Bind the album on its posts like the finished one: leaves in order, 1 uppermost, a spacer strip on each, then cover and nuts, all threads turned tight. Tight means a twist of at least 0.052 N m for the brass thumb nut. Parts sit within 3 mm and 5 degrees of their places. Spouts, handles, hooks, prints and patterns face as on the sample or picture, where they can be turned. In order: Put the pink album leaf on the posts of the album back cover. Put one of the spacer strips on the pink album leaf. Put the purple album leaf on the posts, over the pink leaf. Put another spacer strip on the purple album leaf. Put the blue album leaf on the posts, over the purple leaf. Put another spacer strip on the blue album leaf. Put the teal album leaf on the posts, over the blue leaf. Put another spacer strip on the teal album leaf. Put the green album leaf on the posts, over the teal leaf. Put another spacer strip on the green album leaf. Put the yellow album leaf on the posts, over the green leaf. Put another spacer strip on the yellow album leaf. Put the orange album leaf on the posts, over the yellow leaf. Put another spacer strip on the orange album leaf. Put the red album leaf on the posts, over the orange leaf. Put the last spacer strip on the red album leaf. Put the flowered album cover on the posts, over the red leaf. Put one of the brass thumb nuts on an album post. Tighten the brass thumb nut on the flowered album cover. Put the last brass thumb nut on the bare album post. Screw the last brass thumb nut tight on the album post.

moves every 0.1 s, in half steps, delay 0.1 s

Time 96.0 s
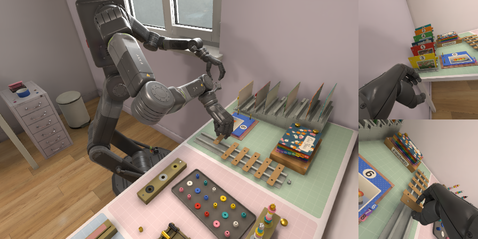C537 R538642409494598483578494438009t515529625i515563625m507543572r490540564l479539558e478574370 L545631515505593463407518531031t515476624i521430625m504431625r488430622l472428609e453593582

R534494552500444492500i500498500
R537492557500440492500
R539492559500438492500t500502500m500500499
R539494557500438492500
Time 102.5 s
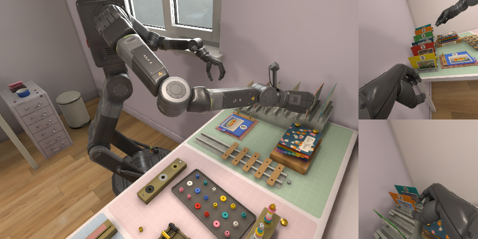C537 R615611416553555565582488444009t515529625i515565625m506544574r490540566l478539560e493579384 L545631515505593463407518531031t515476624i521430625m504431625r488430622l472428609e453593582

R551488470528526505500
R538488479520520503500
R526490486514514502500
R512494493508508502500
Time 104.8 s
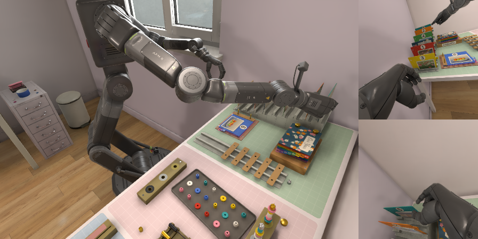C537 R632610412564543564568507427009t515529625i515565625m506544574r490540566l478539560e506577399 L545631515505593463407518531031t515476624i521430625m504431625r488430622l472428609e453593582

R517508521
R509504515
hold
R498496501
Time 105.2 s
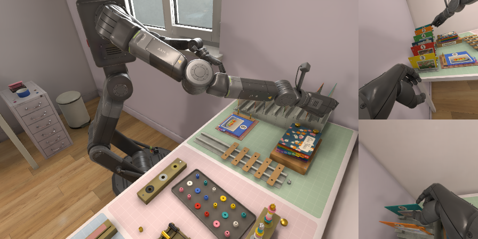C537 R636613416565543563567507426009t515529625i515565625m506544574r490540566l478539560e511575407 L545631515505593463407518531031t515476624i521430625m504431625r488430622l472428609e453593582

Rt500504500i500498500
Rt500506500i500496500
Ri500496500
Rt500505500i500496500
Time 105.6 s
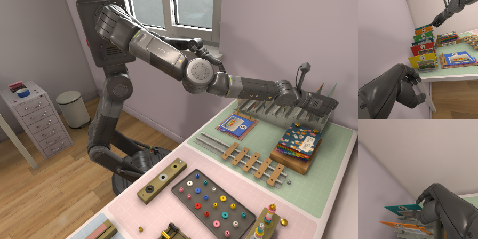C537 R636613416565543563567507426005t515532625i516563625m506544574r490540566l478539560e512575407 L545631515505593463407518531031t515476624i521430625m504431625r488430622l472428609e453593582

R496496501t500505500i500496500
Rt500505500i500496500
Rt500506500i501495500
Ri501495500
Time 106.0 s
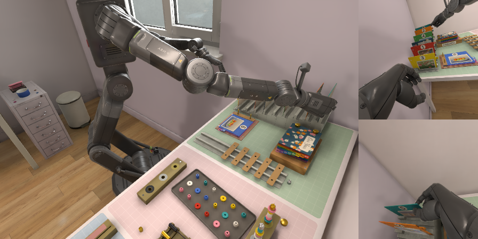C537 R636613416565543563567507426000t515539625i516558625m506544574r490540566l478539560e512575407 L545631515505593463407518531031t515476624i521430625m504431625r488430622l472428609e453593582

Ri501495500
Rt500503499i500497499
Rt501508497i501494497m500500498r500500498l500500498
Rt501512495i501490496m500500497r500500497l501500497
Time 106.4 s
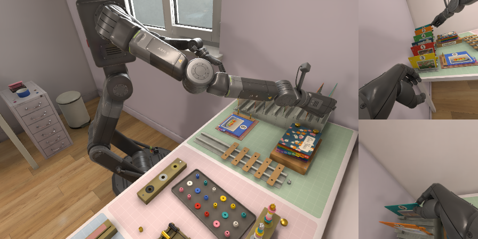C537 R636613416565543563567507426000t515541625i516555626m506544574r490540566l478539560e512575407 L545631515505593463407518531031t515476624i521430625m504431625r488430622l472428609e453593582

Rt501512495i502490496m500500497r500500497
Ri502489496m500500497r500500497l501501497
R495484503m500500497r500500497
R494462500m500500497r500500497l501500498
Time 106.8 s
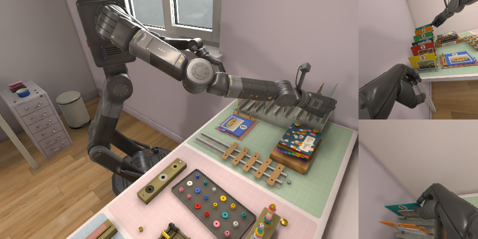C537 R636613416565543563567507426000t515543624i517555625m506544571r490540563l479539557e512575407 L545631515505593463407518531031t515476624i521430625m504431625r488430622l472428609e453593582

R481452485m500500497r500500497l500500498e475502452
R457462460
R434482436m500500497r500501497l500500498
R422492425
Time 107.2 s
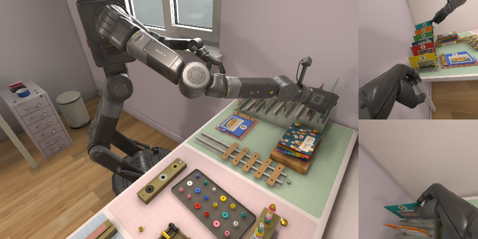C537 R633607412565543563567507426000t515543624i516554625m507544567r490540560l479540554e507576398 L545631515505593463407518531031t515476624i521430625m504431625r488430622l472428609e453593582

R419496422m500500497l500501498
R419496422m500501498r500501498
R420496424
R416498425501500502500
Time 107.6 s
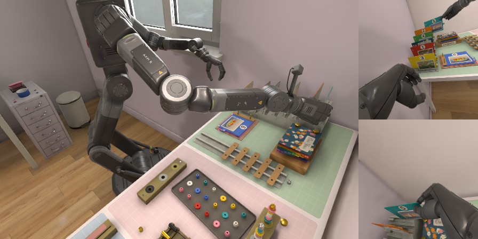C537 R618606396565543563567507426000t515543624i516554625m507544564r490541557l478540552e492576381 L545631514505593463407518531031t515476624i521430625m504431625r488430622l472428609e453593582

R418502450510502511500m500500499r499502499l500501499e437450432
R423508487519502523500
R428518523526504536500
R430524546532506543500
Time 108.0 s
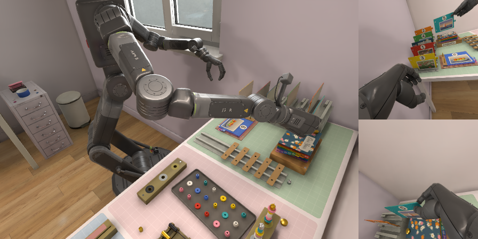C537 R602607385563544565565517426000t515543624i516554625m507545563r490543556l478542551e479567367 L545631514505593463407518531031t515476624i521430625m504431625r488430622l472428609e453593582

R430526556535508548500
R429526558537506551500
R430528556536506553500
R432530557537506551500
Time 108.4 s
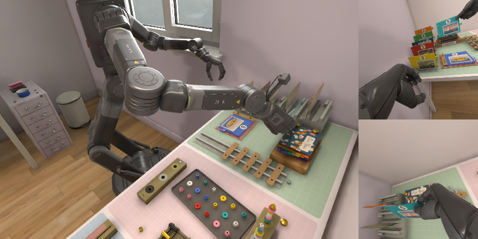C537 R588613395552546572550552431000t515543624i516554625m507545563r490543556l478542551e475560362 L545631515505593463407518531031t515476624i521430625m504431625r488430622l472428609e453593582

R431530559537506551500
R430528556537506551500
R429528558537506551500
R429530558537506551500
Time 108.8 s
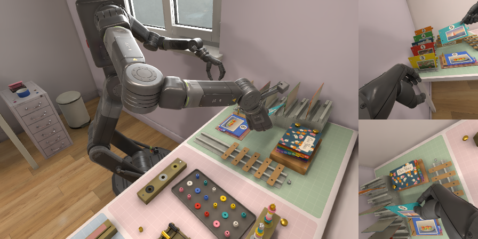C537 R574619406540543581523581446000t515543624i516554625m507545563r490543556l478542551e475558361 L545631515505593463407518531031t515476624i521430625m504431625r488430622l472428609e453593582

R434532557537506549500
R439530553534506546500
R453532546530506543500t502510497
R472538538526506536500
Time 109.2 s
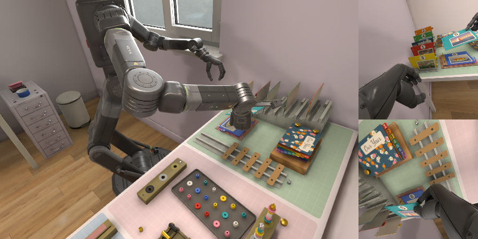C537 R560625417531534589490594467000t515543624i516554625m507545563r490543556l478542551e474562363 L545631515505593463407518531031t515476624i521430625m504431625r488430622l472428609e453593582

R491540529520504528500
R501538521515502520500
R507526514509500513500
R502512509505500505500
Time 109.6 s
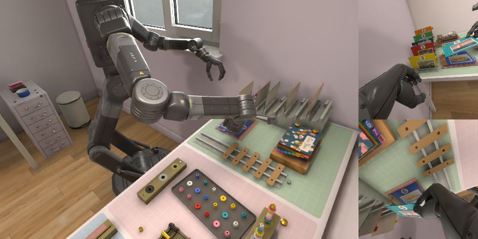C537 R557633423527527592470594482000t515543624i516554625m507545563r490543556l478542551e477572368 L545631515505593463407518531031t515476624i521430625m504431625r488430622l472428609e453593582

hold
hold
hold
hold
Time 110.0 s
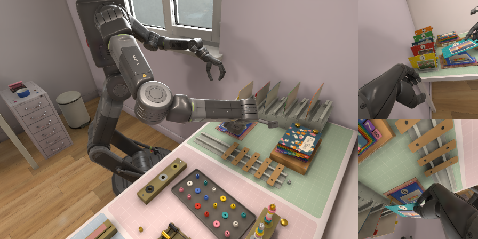C537 R557635424527525593467593484000t515543624i516554625m507545563r490543556l478542551e478575370 L545631515505593463407518531031t515476624i521430625m504431625r488430622l472428609e453593582

R500498500
hold
hold
hold
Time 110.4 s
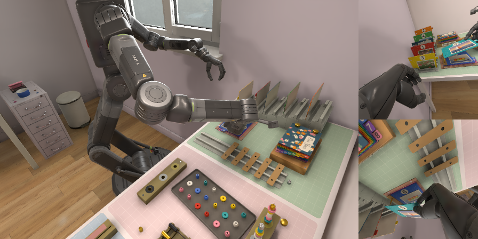C537 R557635424527525593467593484000t515543624i516554625m507545563r490543556l478542551e478575370 L545631515505593463407518531031t515476624i521430625m504431625r488430622l472428609e453593582

hold
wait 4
R501510502500498498500
R505520505501498494500
R504522507
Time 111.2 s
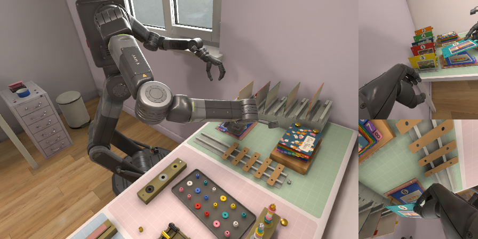C537 R558635424527525593468593484000t515543624i516554625m507545563r490543556l478542551e478575371 L545631515505593463407518531031t515476624i521430625m504431625r488430622l472428609e453593582

R501516504
R500512502
R497512503
R499512504
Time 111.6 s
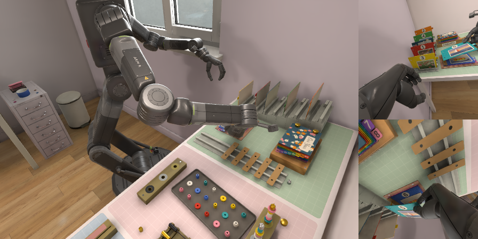C537 R559640425527524593470594484000t515543624i516554625m507545563r490543556l478542551e479578373 L545631515505593463407518531031t515476624i521430625m504431625r488430622l472428609e453593582

R498514501
R498516501
R498518501
R500522502
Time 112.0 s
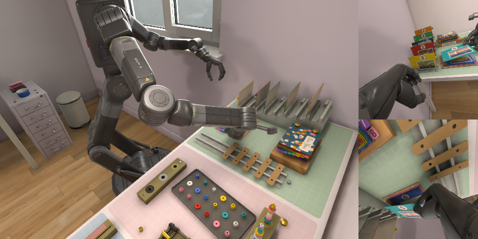C537 R558643425527524593470594485000t515543624i516554625m507545563r490543556l478542551e479580374 L545631515505593463407518531031t515476624i521430625m504431625r488430622l472428609e453593582

R500522502
R498514501
R498504501
hold
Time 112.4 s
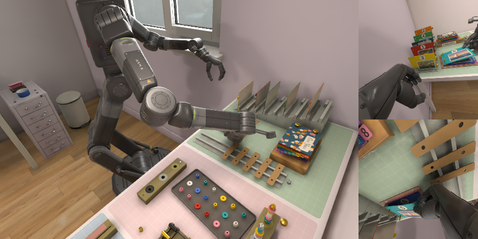C537 R559647425526524593470594485000t515543624i516554625m507545563r490543556l478542551e480582377 L545631515505593463407518531031t515476624i521430625m504431625r488430622l472428609e453593582

hold
hold
Rt501505498i501495498
R500494502t500499500i500499500
R500494502498498501500i500501500
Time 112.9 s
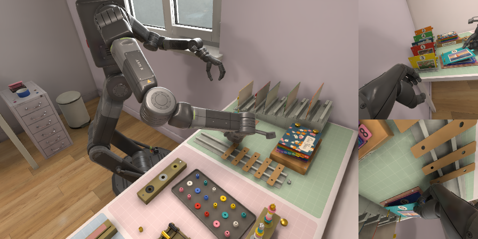C537 R559648425527524593470594484000t515542624i517555625m507545563r490543556l478542551e480582377 L545631515505593463407518531031t515476624i521430625m504431625r488430622l472428609e453593582

R496492499495498505500t500499500i500502500
R488494489494500507500t500498500i500502500
R476496480494500507500t500497500i499503500
R470494474492500506500t500491500i499508500m500499504r500498504l500499503
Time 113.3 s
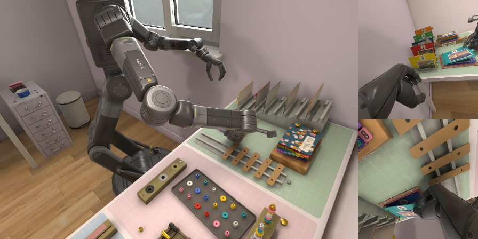C537 R558647424525528593467592481000t515540625i516557625m507545563r490543556l478542551e480581376 L545631515505593463407518531031t515476624i521430625m504431625r488430622l472428609e453593582

R470486472492500506500t500491500i499506500
R469466469489500510500m500498505r500498507l501498506
R467448467484496513500t500498500i499500500m500500506l501499503
R475444469476486506500t500494500i499505500r500500504
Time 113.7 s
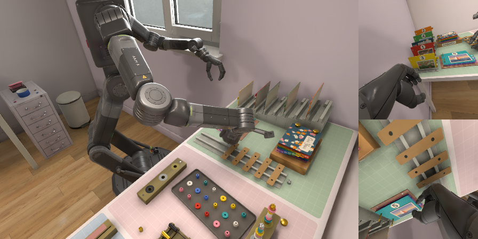C537 R552643417523535591461589475007t515531625i515563625m507543568r490541562l478540555e477576371 L545631514505593463407518531031t515476624i521430625m504431625r488430622l472428609e453593582

R482460475469476500500t500493500i500506500m499501504r500500502l500500502
R491472479463464493500r500500502
R496482484460456488500m500500502r500500502
R500486485458452487500m500500502l501500502
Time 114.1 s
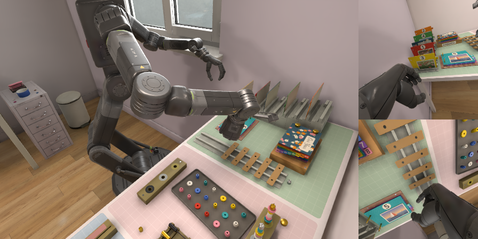C537 R548637412508555583470581449016t515524625i515569625m506544573r490541565l478539558e478566366 L545631515505593463407518531031t515476624i521430625m504431625r488430622l472428609e453593582

R499488487458452487500
R497488487458452485500
R495488488458452485500
R495488488458452485500
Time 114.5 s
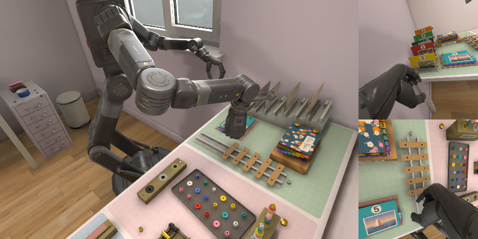C537 R547636408489577563499563423017t515524625i515569626m506544574r490541566l479539559e481564367 L545631515505593463407518531031t515476624i521430625m504431625r488430622l472428609e453593582

R496490491458452485500
R495490488456452485500
R495490488456452485500
R492490490458452487500
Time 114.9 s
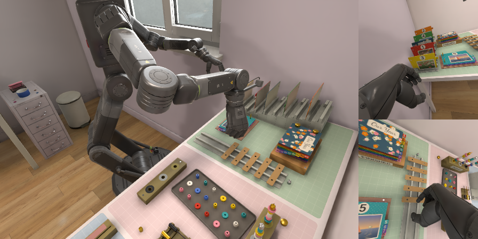C537 R546635404482593532533537413017t515524625i515569626m506544574r490541566l479539559e483562367 L545631515505593463407518531031t515476624i521430625m504431625r488430622l472428609e453593582

R492492490458452487500
R492492490460454486500
R492498492462458486500
R491522494470466488500
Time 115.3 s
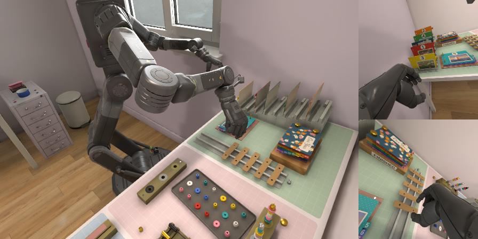C537 R545634400486599499563508422017t515524625i515569626m506544574r490541566l479539559e482562366 L545631515505593463407518531031t515476624i521430625m504431625r488430622l472428609e453593582

R493548496477476492500
R495558497486486497500
R498552500494494499500
R498532501
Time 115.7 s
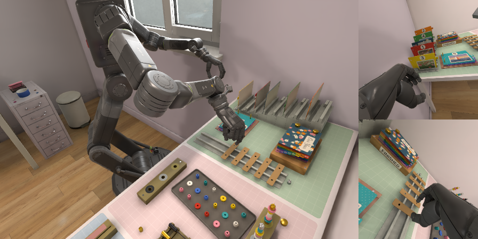C537 R545643399492598484574495433017t515524625i515569626m506544574r490541566l479539559e482566368 L545631515505593463407518531031t515476624i521430625m504431625r488430622l472428609e453593582

R498512501
hold
hold
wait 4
R498514501e503502503
